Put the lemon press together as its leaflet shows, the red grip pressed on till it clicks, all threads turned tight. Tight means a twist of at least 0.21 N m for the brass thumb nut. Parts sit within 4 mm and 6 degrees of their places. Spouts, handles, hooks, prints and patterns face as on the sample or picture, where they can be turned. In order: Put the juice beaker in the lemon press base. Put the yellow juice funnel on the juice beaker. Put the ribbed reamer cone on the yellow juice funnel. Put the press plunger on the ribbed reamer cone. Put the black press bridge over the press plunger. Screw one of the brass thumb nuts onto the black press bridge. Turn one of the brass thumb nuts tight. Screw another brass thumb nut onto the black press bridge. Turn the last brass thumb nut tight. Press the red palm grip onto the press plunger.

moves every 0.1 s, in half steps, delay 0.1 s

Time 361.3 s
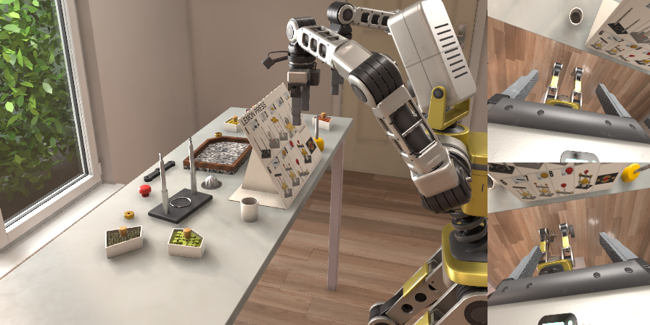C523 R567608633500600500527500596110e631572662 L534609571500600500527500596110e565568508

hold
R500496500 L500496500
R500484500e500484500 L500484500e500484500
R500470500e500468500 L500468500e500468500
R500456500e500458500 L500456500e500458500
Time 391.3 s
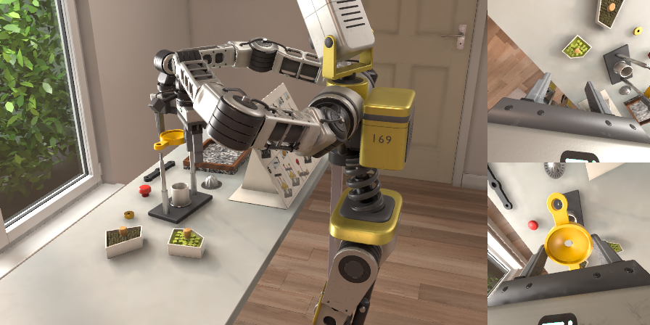C523 R448633599500600500586500449082e510581635 L469620537500600500467500594066e496576471

R502534499500498500500
R500534500
R500532500
R500532500
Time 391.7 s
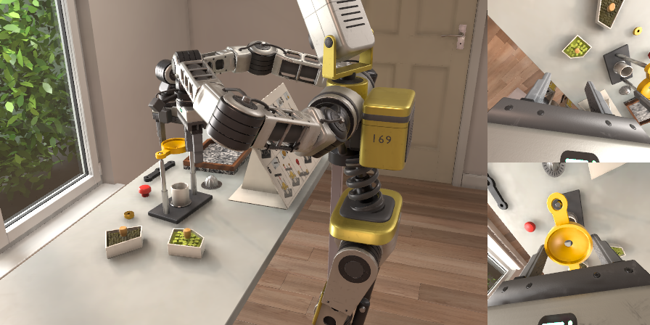C523 R448640599500600500586500450082e509585637 L468620537500600500467500594066e496576471

R500538500
R500546500
R500556500
R500562500
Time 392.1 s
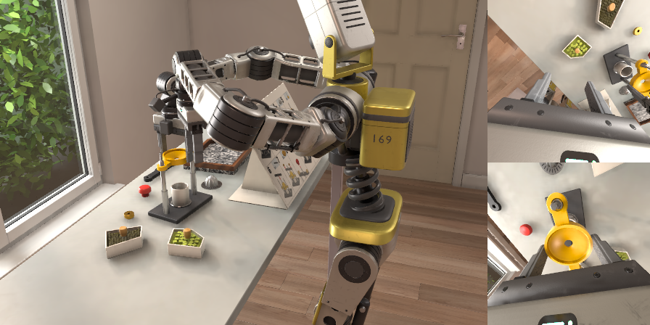C523 R448650598500600500586500450082e508589638 L469620537500600500467500594066e496576471

R500564500
R500560500
R500546500
R500528500
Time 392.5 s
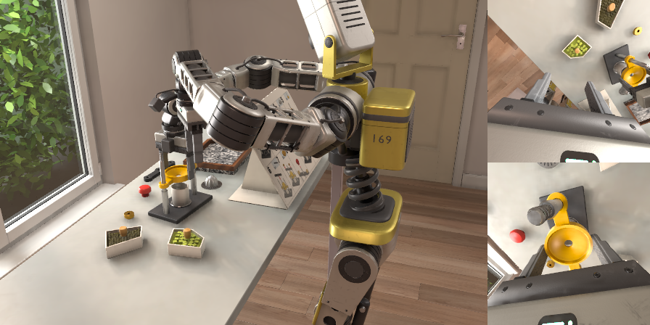C523 R448663598500600500586500450082e508596638 L468620537500600500467500594066e496576471

R500512500
hold
hold
hold
R500500500500500500515
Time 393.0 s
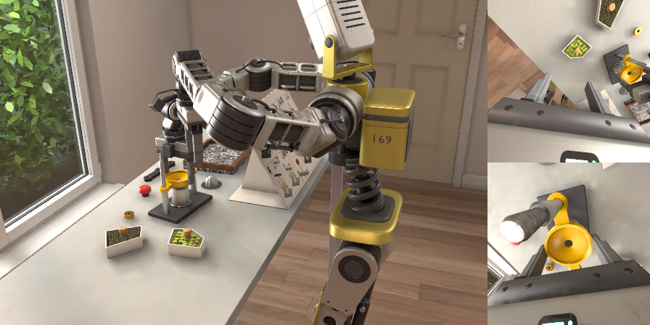C523 R448664598500600500586500450082e508597638 L469620537500600500467500594066e496576471

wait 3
R500500500
hold
hold
R502470503
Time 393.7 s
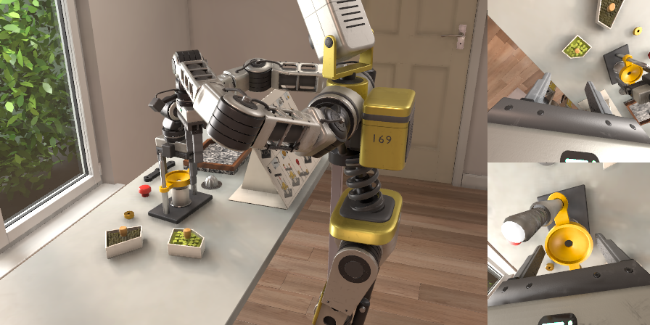C523 R448664598500600500586500450097e508597638 L469620537500600500467500594066e496576471

R506438513e505458516 L498502504500498500500
R520430542e516444551 L486506523500490500500
R538442573 L472512549500482500500
R545452592 L462520574500474500500
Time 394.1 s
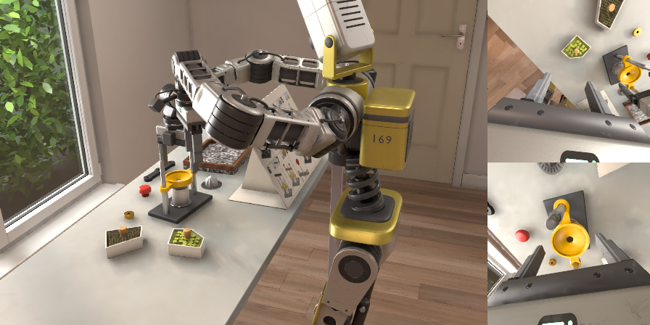C523 R451653604499600500586500450097e511587648 L467620540500600501463500593066e492573475

R549458597 L458524589500470500500
R550464596 L460526593500468500500
R550466599 L464526595501466502500
R550468599 L470526598501466502500e465480597
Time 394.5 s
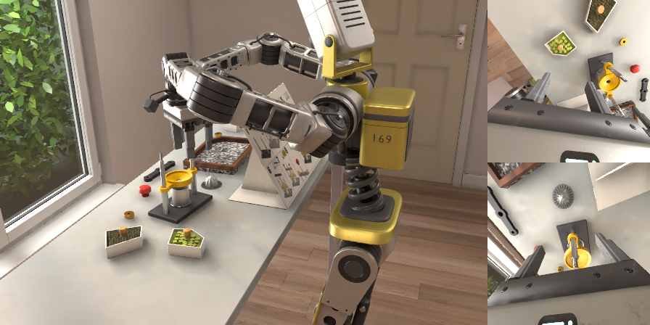C523 R461644625499600499586500450097e522581668 L458626559501600500443501582066e482567494

R549466597 L477526601501468502500e470484601
R550468596 L482528602501468502500e474492600
R549466597 L487528601501466502500e479500600
R550468599 L494528601500466500500e484506601
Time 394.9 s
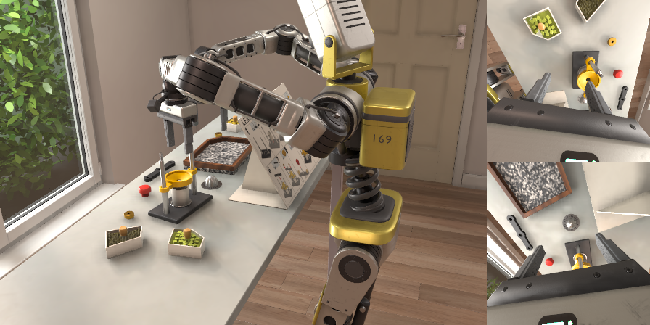C523 R473636648499600499586500450097e537578683 L453632583500600500423500564066e476565515

R551468598 L502526603502466499500e490510599
R550468596 L510526603503468501500e498512597
R549466597 L515528600501468502500
R549466597 L520532597501468502500
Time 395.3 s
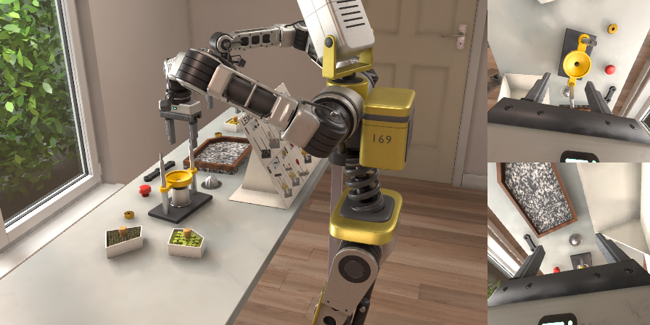C523 R484629669499600499586500450097e552578692 L455638604500600500410500543066e476568537

R549466597e564500525 L526536595501466502500
R550468596e561500520 L530542590500466500500
R548468593 L533550584500468500500
R538474578 L533562576501468502500
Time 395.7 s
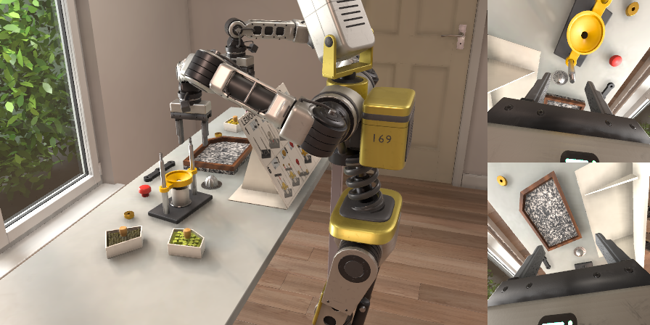C523 R493623687499600499586500450097e565579697 L460646622500600499403500522066e479575556

R527482556 L531572566501468502500
R515490531 L525582550500468500500e514564551
L519586537502470499500e507570536
L511576521503474501500e500562522
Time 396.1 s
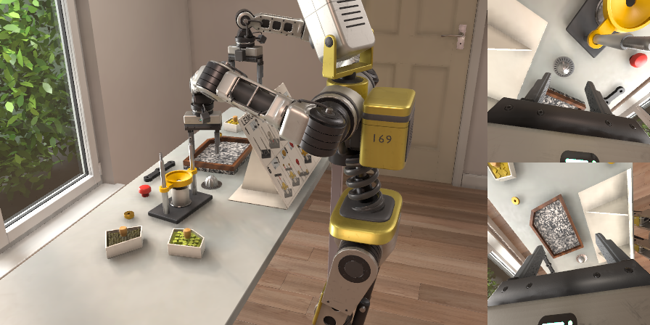C523 R498619697500600499586500450097e569580698 L466662634500600499400500499066e482588568

L505558508501482502500e499542510
L502532503501490502500e499522503
L500510500
L499500498500500500500
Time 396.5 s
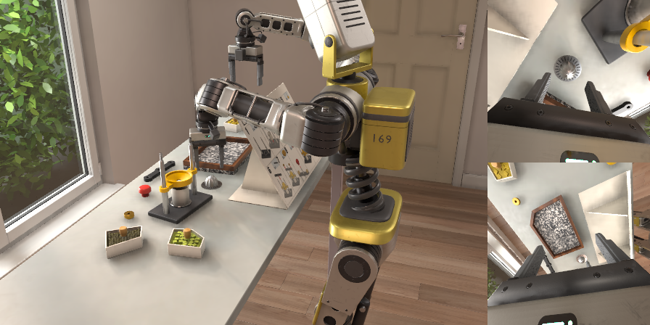C523 R498619697500600500586500450097e569580698 L468672637500600500401500487066e482594570

hold
L500502500
L503518501
L504536500
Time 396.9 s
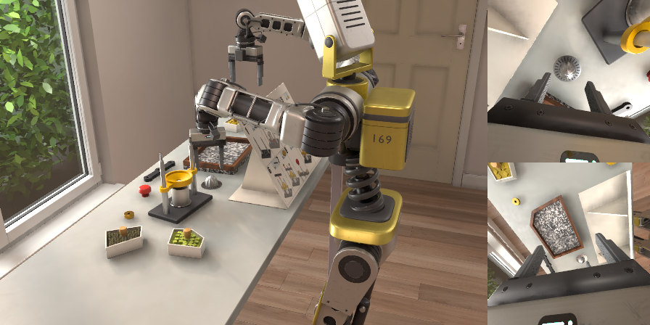C523 R498619697500600500586500450097e569580698 L468673637500600500401500487066e482595570

L503548498e496540498
L502550499
L501542497
L500528500
